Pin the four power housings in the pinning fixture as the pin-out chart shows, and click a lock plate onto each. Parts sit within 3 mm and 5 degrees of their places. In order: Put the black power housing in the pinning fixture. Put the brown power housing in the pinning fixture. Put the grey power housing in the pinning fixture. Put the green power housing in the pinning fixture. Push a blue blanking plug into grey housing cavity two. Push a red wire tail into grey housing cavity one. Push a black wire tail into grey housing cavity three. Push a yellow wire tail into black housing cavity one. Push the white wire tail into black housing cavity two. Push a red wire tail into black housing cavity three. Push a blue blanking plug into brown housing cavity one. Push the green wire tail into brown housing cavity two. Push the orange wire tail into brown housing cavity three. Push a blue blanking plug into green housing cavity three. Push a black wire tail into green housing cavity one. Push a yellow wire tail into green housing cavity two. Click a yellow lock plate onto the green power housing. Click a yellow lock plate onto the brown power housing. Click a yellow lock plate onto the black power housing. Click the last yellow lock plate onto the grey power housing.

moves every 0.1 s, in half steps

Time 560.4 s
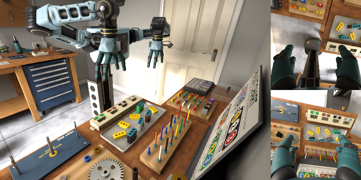C527 R477547386500600500548500588112t519434631i519566631m481566631r481434631e404503408 L532559461500600500451500413111t519566631i519434631m481434631r481566631e553518534

R499498504 L499498504
B495500500
B484500500
B473500500
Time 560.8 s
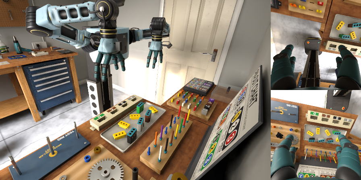C527 R475548387499600501548500588112t519434631i519566631m481566631r481434631e402503409 L530559462499600501452500413111t519566631i519434631m481434631r481566631e551518535

L490496508 B472500500
B482500500
R500500502
hold
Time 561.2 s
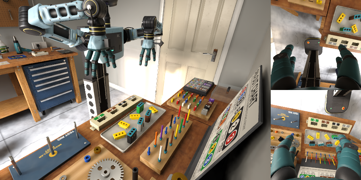C527 R466546392500600500548500588112t519434631i519566631m481566631r481434631e395503413 L522558467501600500451500413111t519566631i519434631m481434631r481566631e544518539

hold
hold
hold
hold
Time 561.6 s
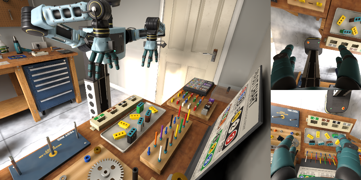C527 R468547391500600500548500588112t519434631i519566631m481566631r481434631e395503413 L524559466500600500452500413111t519566631i519434631m481434631r481566631e544518538

hold
hold
hold
hold
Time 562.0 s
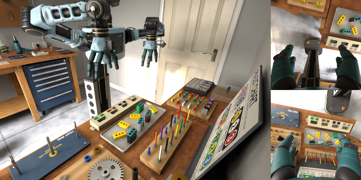C527 R468547391500600500548500588112t519434631i519566631m481566631r481434631e396503413 L524559466500600501451500413111t519566631i519434631m481434631r481566631e544518538

hold
hold
Rt500509500i500491500m500491500r500509500 L516494536
Rt500512500i500488500m500488500r500512500 L538488570
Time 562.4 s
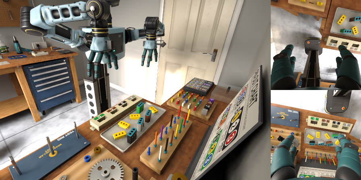C527 R468547391500600500548500588107t519439632i519562632m481562632r481438632e395503413 L525558468500600500451500413111t519566631i519434631m481434631r481566631e545518539

Rt500511500i500489500m500489500r500511500 L560482608e540494605
Rt500511499i500490499m500490499r500510499 L569478630e537484629
R501500504t500511500i500489500m500489500r500511500 L566478627e527482627
R502504500t500511500i500489500m500489500r500511500 L554482608
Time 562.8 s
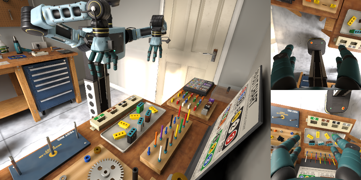C527 R468547391500600500548500588079t519453631i519548631m481548631r481452631e395503413 L535555486500600499452499413111t519566631i519434631m481434631r481566631e551516557

Rt500512500i500488500m500488500r500512500 L533488571
Rt500512500i500489500m500489500r500511500
Rt500512500i500489500m500489500r500511500
Rt500507500i500489500m500489500r500511500
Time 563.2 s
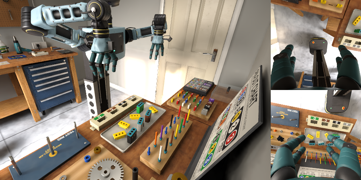C527 R469548390500600501548500588052t519468631i519536631m481536631r481464631e396503412 L538554492500600500451500413111t519566631i519434631m481434631r481566631e552516566

Rt500505500i500495500m500495500r500505500
Rt500504500i500495500m500495500r500505500
Rt500504499i500494499m500494499r500506499
Rt500515496i500477494m500477494r500523494 L499500504
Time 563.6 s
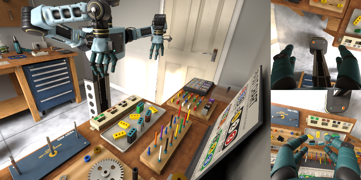C527 R469548391500600500548500588040t519473631i519529631m481529631r481471631e396503412 L538554492500600500451500413111t519566631i519434631m481434631r481566631e552516566

R497498503t500506499i500491498m500491498r500509498 L499500506
R497498505t500497501i500503501m500503501r500497501
hold
Ri500508502m500508502r500492502 L499498506
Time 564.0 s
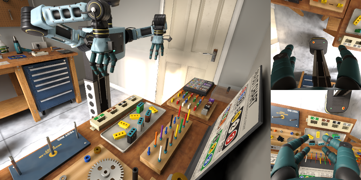C527 R468548391500600500548500588036t519474631i519526631m481526631r481474631e396503412 L538554493500600500451500413111t519566631i519434631m481434631r481566631e552516566

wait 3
R500498502
R505502497497504495500
R513508487494508490500
R527516471490514481500
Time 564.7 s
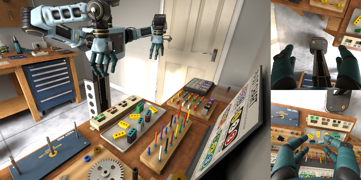C527 R469548390502600499549500587039t519473631i519528631m481528631r481472631e396504412 L538554493500600500451500413111t519566631i519434631m481434631r481566631e552516566

R539522453486522472500
R553528436482528463500
R569532421477534454500
R582530408473536445500
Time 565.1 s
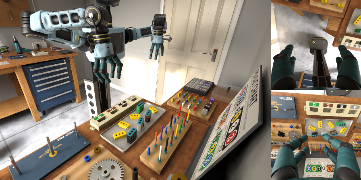C527 R477552381517598490560497580039t519472631i519528631m481528631r481472631e395508410 L538554493500600500451500413111t519566631i519434631m481434631r481566631e552516566

R594528400472538434500
R605520398470536424500
R615510405470530415500e504560482
R626498422471522408500e511568480
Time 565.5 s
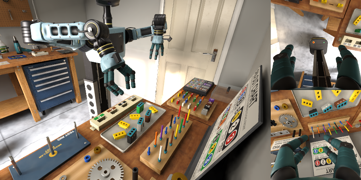C527 R493556364547583470572484568039t519472631i519528631m481528631r481472631e396516408 L538554493500600500451500413111t519566631i519434631m481434631r481566631e552516566

R635484446475510400500e515574479
R642474478476496396500
R638470514476478398500
R619478543472462414500
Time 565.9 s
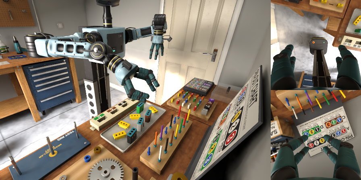C527 R516553356580544460558458570039t519472631i519528631m481528631r481472631e399527404 L538554493500600500451500413111t519566631i519434631m481434631r481566631e552516566

R594498566467452435500
R572522584462444459500
R556540599457436474500e535552491
R545542612448426486500e537546492
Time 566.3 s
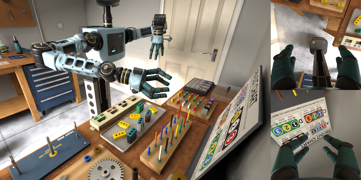C527 R530553367597512479524460589039t519472631i519528631m481528631r481472631e404536402 L538554493500600500451500413111t519566631i519434631m481434631r481566631e552516566

R534540622433414499500
R522544622418408510500
R505558606406404524500
R484580580403406538500e556498486
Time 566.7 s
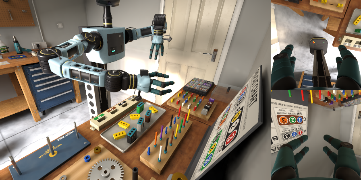C527 R535560386597513521479498598039t519472631i519528631m481528631r481472631e410541401 L538554493500600500451500413111t519566631i519434631m481434631r481566631e552516566

R461600545404414554500e556484486
R440608503409426568500e554474487
R424604465413440577500e554474489
R410590435420452583500e556470490
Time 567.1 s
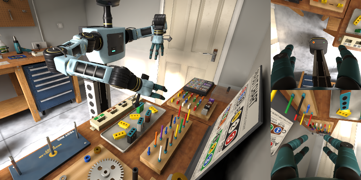C527 R527577391571556542436528572039t519472631i519528631m481528631r481472631e418538399 L538554493500600500451500413111t519566631i519434631m481434631r481566631e552516566

R404574417428466584500e551472493
R401552410437478582500e546470494
R407532412444488578500
R414514417450496569500
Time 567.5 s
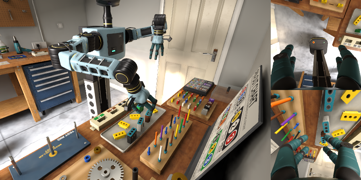C527 R511589377533591524416517551039t519472631i519528631m481528631r481472631e424534398 L538554493500600500451500413111t519566631i519434631m481434631r481566631e552516566

R428500429456500558500
R441492444465502547500
R458488460474502535500
R471490475483502523500
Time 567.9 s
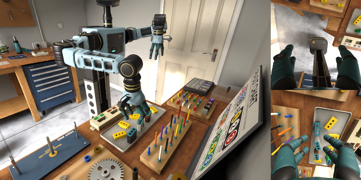C527 R500589366505600504413502550039t519472631i519528631m481528631r481472631e428532398 L538554493500600500451500413111t519566631i519434631m481434631r481566631e552516566

hold
hold
hold
hold
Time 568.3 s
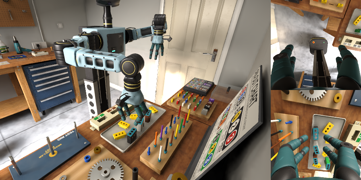C527 R498588364500600500413500550039t519472631i519528631m481528631r481472631e429531398 L538554493500600500451500413111t519566631i519434631m481434631r481566631e552516566

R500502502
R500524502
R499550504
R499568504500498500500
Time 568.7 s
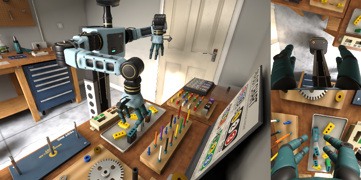C527 R499593364500600500413500550039t519472631i519528631m481528631r481472631e429532398 L538554493500600500451500413111t519566631i519434631m481434631r481566631e552516566

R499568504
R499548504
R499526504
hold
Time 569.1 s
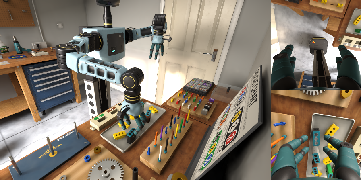C527 R499601364500600500413500549039t519472631i519528631m481528631r481472631e430535398 L538554493500600500451500413111t519566631i519434631m481434631r481566631e552516566

hold
hold
R475498484500506500500
R456498470500512500500
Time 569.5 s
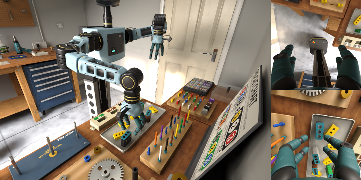C527 R497601363500600500414500550039t519472631i519528631m481528631r481472631e430535398 L538554493500600500451500413111t519566631i519434631m481434631r481566631e552516566

R454498469500514500500
hold
hold
hold
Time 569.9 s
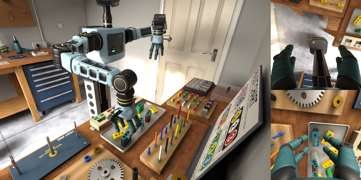C527 R492601360500600501416500555039t519472631i519528631m481528631r481472631e427535398 L538554493500600500451500413111t519566631i519434631m481434631r481566631e552516566

hold
hold
R500516502t500505500i500495500m500495500r500505500
R500536502498498500500
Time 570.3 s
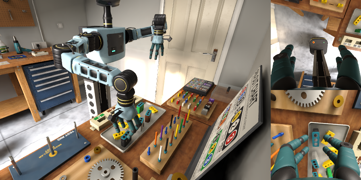C527 R493602360500600500416500555035t519475631i519526631m481526631r481474631e427535398 L538554493500600500451500413111t519566631i519434631m481434631r481566631e552516566

R500548502t500505500i500495500m500495500r500505500
R500548502t500505500i500495500m500495500r500505500
R500532502t500505500i500495500m500495500r500505500
Rt500505500i500495500m500495500r500505500
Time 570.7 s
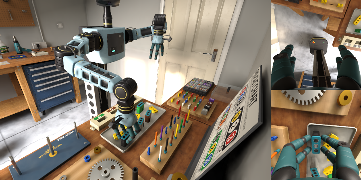C527 R493609359500600500416500554023t519481631i519520631m481520631r481480631e428537398 L538554493500600500451500413111t519566631i519434631m481434631r481566631e552516566

R499506504t500505500i500495500m500495500r500505500
Rt500505500i500495500m500495500r500505500
Rt500500499i500499500m500499500r500503500
Rt500505498i500492497m500492497r500508497
Rt500510496i500485494m500485494r500515494
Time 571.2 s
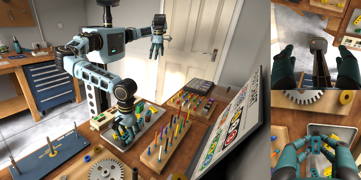C527 R493609360500600500416500554019t519483631i519518631m481518631r481483632e428537398 L538554493500600500451500413111t519566631i519434631m481434631r481566631e552516566

Rt500514495i500480491m500480491r500520491
hold
hold
R497462503t500512495
R499426506500496500500
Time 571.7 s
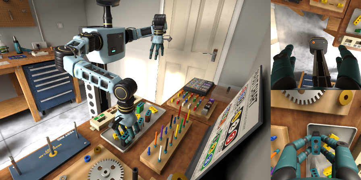C527 R493608360500600500416500554016t519484631i519517631m481516631r481484631e428537398 L538554493500600501451500413111t519566631i519434631m481434631r481566631e552516566

R498398520500476500500
R495396540500452500500
R493422558500426502500
R493454570500410502500e467482501
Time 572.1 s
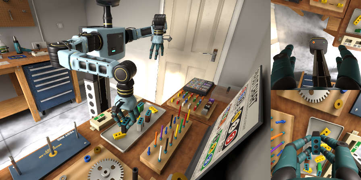C527 R492593365500600499405500531016t519484630i519517631m481516631r481484631e423533398 L538554493500600500451500413111t519566631i519434631m481434631r481566631e552516566

R493480576500402500500
R495494579502398500500
R493498578502398500500
R493500578502396500500
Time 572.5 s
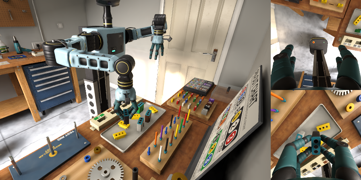C527 R491592377500600499403500477016t519484630i519517631m481516631r481484631e418532399 L538554493500600501451500413111t519566631i519434631m481434631r481566631e552516566

R492500580500396500500
R492500580500398500500
R492500580500398500500
R493500578502398500500
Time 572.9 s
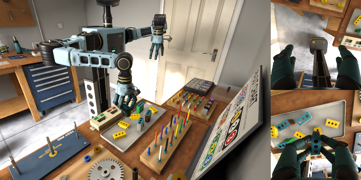C527 R490592389501600499429500429016t519484630i519517631m481516631r481484631e414532399 L538554493500600501451500413111t519566631i519434631m481434631r481566631e552516566

R493500578502398500500
R493500578502398500500
R493500578502398500500
R493500578500398500500
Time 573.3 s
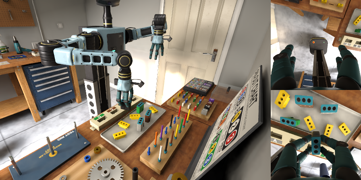C527 R489593401501600500478500403016t519484630i519517631m481516631r481484631e413532400 L538554493500600501451500413111t519566631i519434631m481434631r481566631e552516566

R493500578500398500500
R493498578500398500500e507496497
R493498578502398502500e513494495
R495500579502398502500
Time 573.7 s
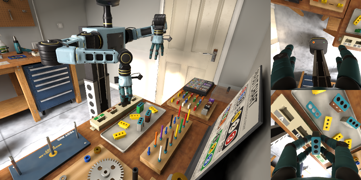C527 R488593413500600500532500405016t519484630i519517631m481516631r481484631e413532400 L538554493500600501451500413111t519566631i519434631m481434631r481566631e552516566

R493506576502400502500
R494514572500406500500
R495534558500428500500
R495552540500450500500
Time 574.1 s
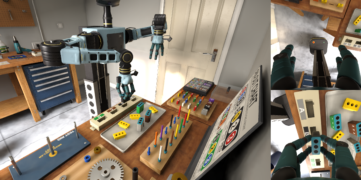C527 R488596423500600500572500431016t519484630i519517631m481516631r481484631e415532399 L538554493500600500451500413111t519566631i519434631m481434631r481566631e552516566

R497548524502474500500
hold
hold
hold
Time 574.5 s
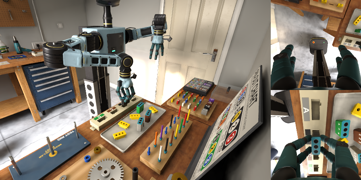C527 R488601425500600501578501437016t519484630i519517631m481516631r481484631e417534399 L538554493500600500451500413111t519566631i519434631m481434631r481566631e552516566

hold
R500500502
R498504502498498500500
R498508502
R497512503
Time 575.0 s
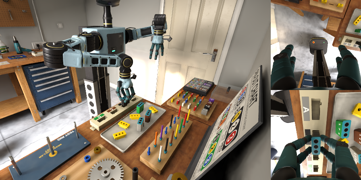C527 R487602425500600500578500437016t519484630i519517631m481516631r481484631e417534399 L538554493500600500451500413111t519566631i519434631m481434631r481566631e552516566

R497514503
R497514503
R500514502
R500514502
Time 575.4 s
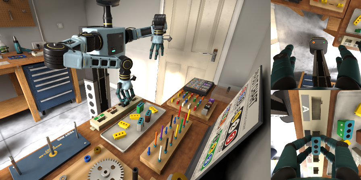C527 R487604425500600500578500438016t519484630i519517631m481516631r481484631e417535399 L538554493500600500451500413111t519566631i519434631m481434631r481566631e552516566

R500514502
R500514502
R500514502
R500514502
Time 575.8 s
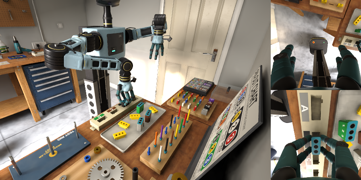C527 R487607425500600500578500438016t519484630i519517631m481516631r481484631e417535399 L538554493500600500451500413111t519566631i519434631m481434631r481566631e552516566

R497514503
hold
hold
hold
hold
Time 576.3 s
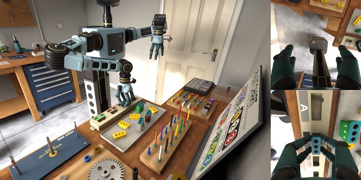C527 R487608425500600500578500437017t519484631i519517631m481517631r481483631e417536399 L538554493500600500451500413111t519566631i519434631m481434631r481566631e552516566

Rt500508497i500486495m500487495r500514495
R500498502t500502500i500496499m500496499r500504499
Rt500499500i500501500m500501500r500499500
Rt500497500i500503500m500503500r500497500
Rt500496500i500503500m500503500r500496500
hold
Rm500502500
Rt500499500i500501500
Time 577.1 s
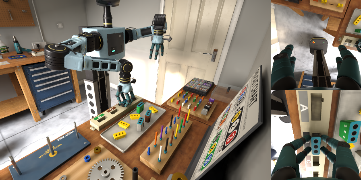C527 R487608425500600500578500438026t519479631i519521631m481521631r481479631e418536399 L538554493500600500451500413111t519566631i519434631m481434631r481566631e552516566

Rt500499500i500501500r500499500
Rt500499500m500501500
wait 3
R500494502t500499500i500501500m500501500r500499500
R500464502t500494500i500506500m500506500r500494500
R507434495500498500500
R535416473500490500500
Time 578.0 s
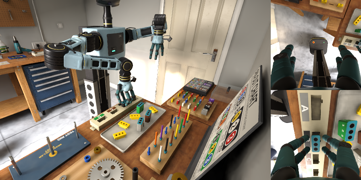C527 R488604424500600500578500438035t519474631i519525631m481526631r481475631e417535399 L538554493500600500451500413111t519566631i519434631m481434631r481566631e552516566

R569420446500482500500
R602444418500474500500e577486493
R622470402500468500500e601488496
R627492399500466500500
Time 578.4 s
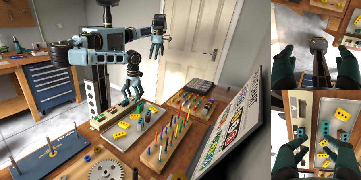C527 R500595414499600500585501447039t519473631i519527631m481528631r481472631e426533398 L538554493500600500451500413111t519566631i519434631m481434631r481566631e552516566

R620506402498468500500
R595526423498474498500
R565542447498482498500
R535540471
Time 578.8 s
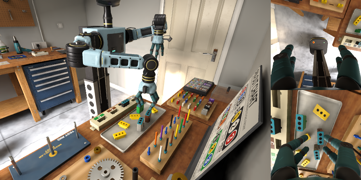C527 R517597400499600501592501461039t519473631i519528631m481528631r481472631e441534399 L538554493500600500451500413111t519566631i519434631m481434631r481566631e552516566

hold
hold
hold
hold
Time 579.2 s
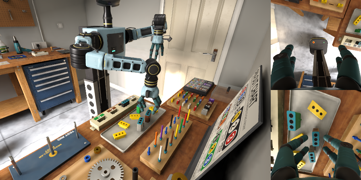C527 R519601398500600501593500462039t519473631i519528631m481528631r481472631e443535400 L538554493500600500451500413111t519566631i519434631m481434631r481566631e552516566

hold
R499518504498500500500t500505500i500495500m500495500r500506500
R499536504
R499550504t500505500i500495500m500495500
R499548504498498500500t500505500i500494500m500495500r500506500
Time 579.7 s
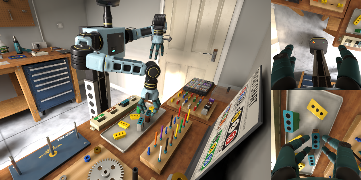C527 R519605399500600500593500462030t519477631i519523631m481523631r481477631e444536400 L538554493500600500451500413111t519566631i519434631m481434631r481566631e552516566

R499534504t500505500i500495500m500495500r500506500
Rt500505500i500494500m500495500r500506500
R500506502t500505500i500494500m500495500r500506500
Rt500505500i500494500m500495500r500503500
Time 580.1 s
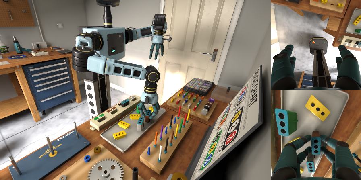C527 R519609399500600499593500463020t519482631i519518632m481519631r481483632e444538400 L538554493500600500451500413111t519566631i519434631m481434631r481566631e552516566

Rt500502499i500496498m500496498r500505498
Rt500507497i500489495m500489496r500512495 L500500502
Rt500511495i500482492m500482493r500519492
Rt500513495i500480491m500481492r500520491
